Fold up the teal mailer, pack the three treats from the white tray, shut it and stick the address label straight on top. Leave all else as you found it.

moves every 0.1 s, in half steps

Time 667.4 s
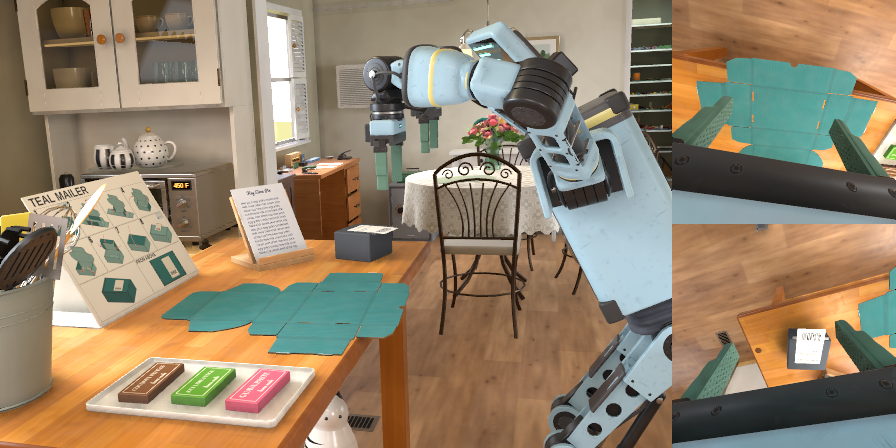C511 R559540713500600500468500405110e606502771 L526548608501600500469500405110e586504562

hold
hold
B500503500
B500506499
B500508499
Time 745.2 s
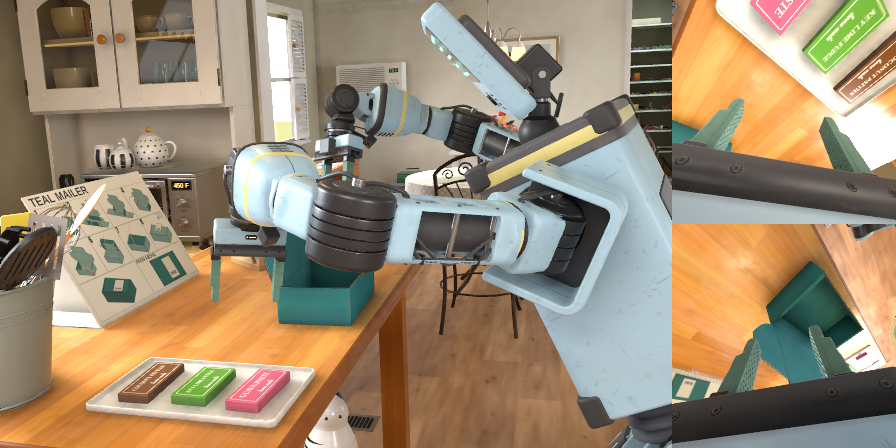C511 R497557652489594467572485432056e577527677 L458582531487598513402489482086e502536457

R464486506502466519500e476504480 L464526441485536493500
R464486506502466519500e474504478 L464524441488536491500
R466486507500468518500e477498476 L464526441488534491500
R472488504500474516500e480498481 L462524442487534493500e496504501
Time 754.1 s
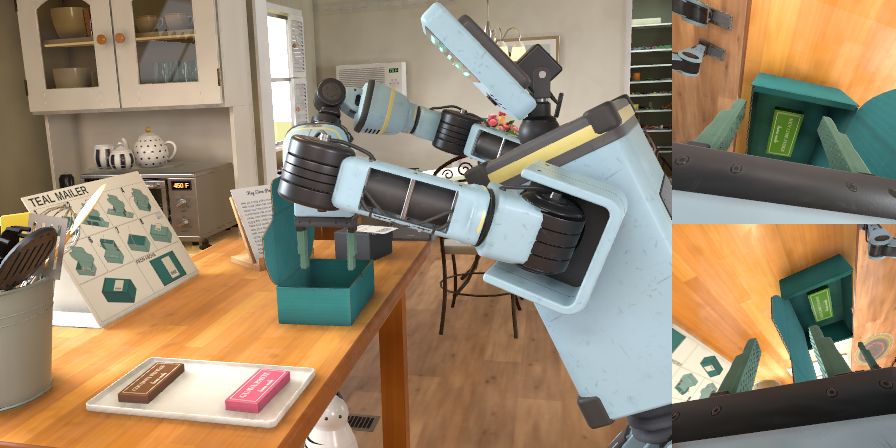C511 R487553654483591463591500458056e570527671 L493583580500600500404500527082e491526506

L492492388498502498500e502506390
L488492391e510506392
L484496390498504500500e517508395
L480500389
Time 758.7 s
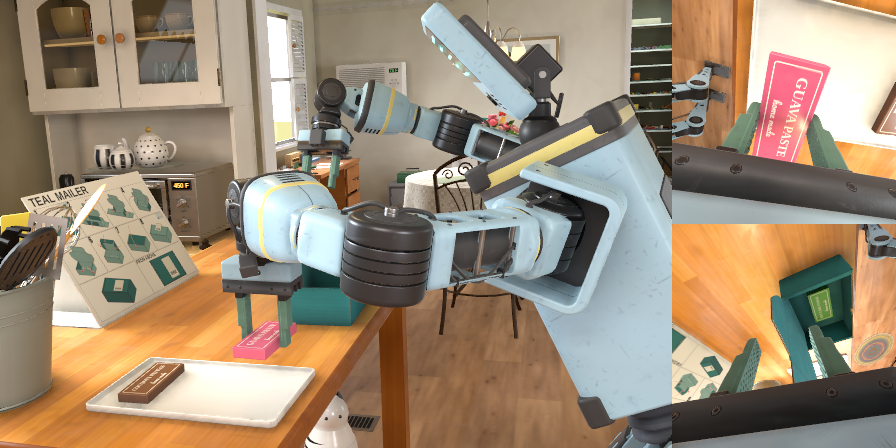C511 R488553654483592463591500458056e570527671 L471590510500600500405500533052e511543444

L546464588e465464546
L547472591500498500500
L547474592502498500500
L545476594
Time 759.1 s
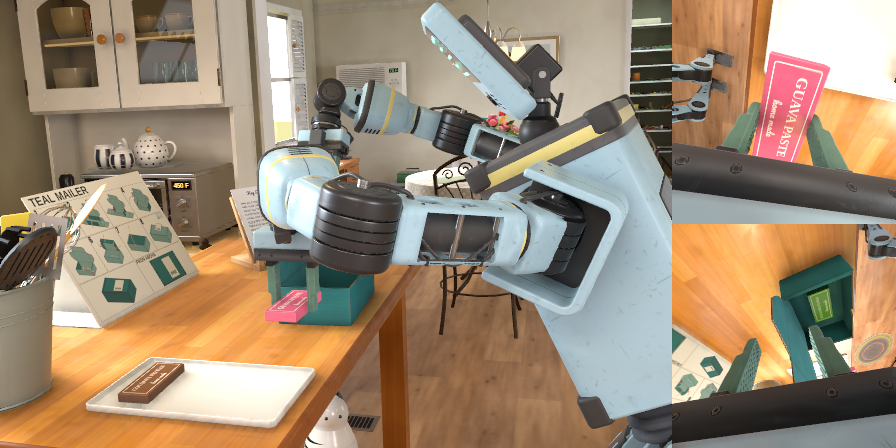C511 R488553654483592463591500458056e570527671 L480585528500600499405500531052e503537455

L542480597500498500500e463466574
L537482599e465464582
L533486602502498498500e469472585
L528490603502498498500e472478590
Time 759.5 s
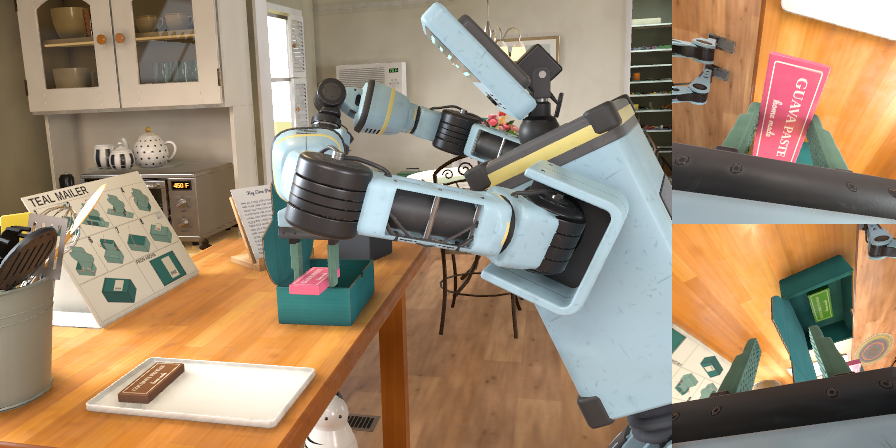C511 R488553654483592463591500458056e570527671 L489581552501600500404501529052e496530472

L522498603e476482599
L517498606500498500500e483480605
L514504603e488490602
L511504605502498502500e494494601
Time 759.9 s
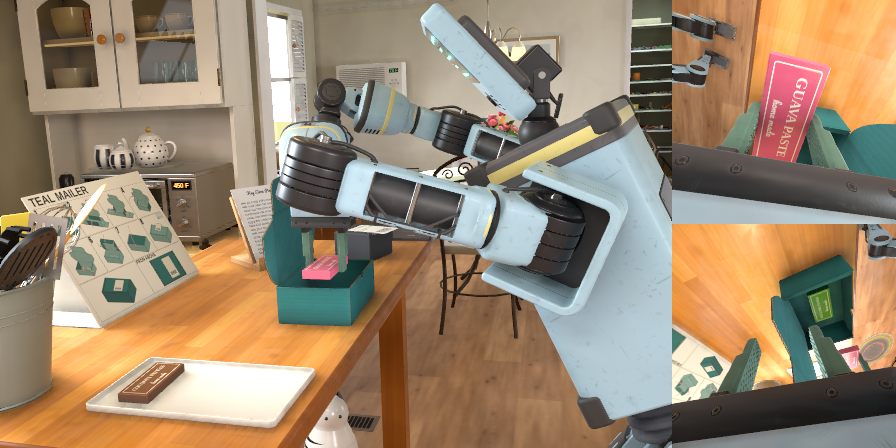C511 R488553654483592463591500458056e570527671 L493581574501600499404501528052e492526495

L508508604e500498600
L505510606502498500500e506502602
L503512605e512506601
L502510601502498500500
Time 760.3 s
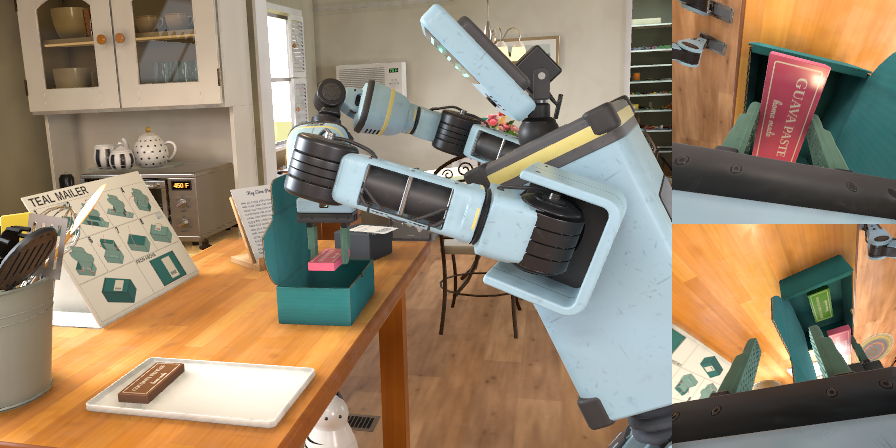C511 R487553654483592463591500458056e570527671 L494583597501600499404501527052e493526518

L503508580
L501506558
L500502529
L498500508
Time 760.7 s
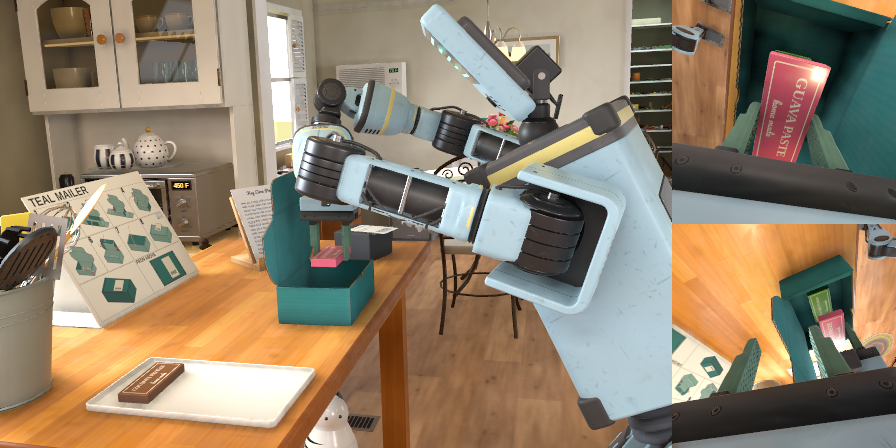C511 R488553654483592463591500458056e570527671 L495584608500600500403500526052e496529531

hold
hold
L500518500
L500538500
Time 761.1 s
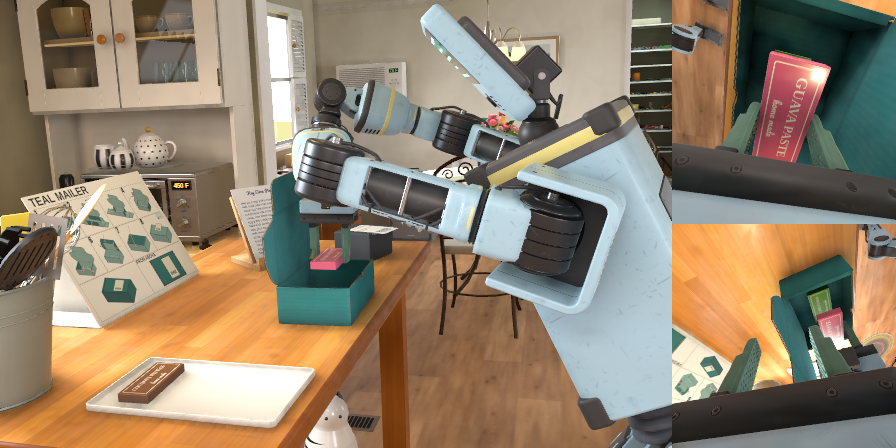C511 R488553654483592463591500458056e570527671 L495587608500600500404500526052e496529531

L500562500e493524503
L498574500
L500564500
L500548500
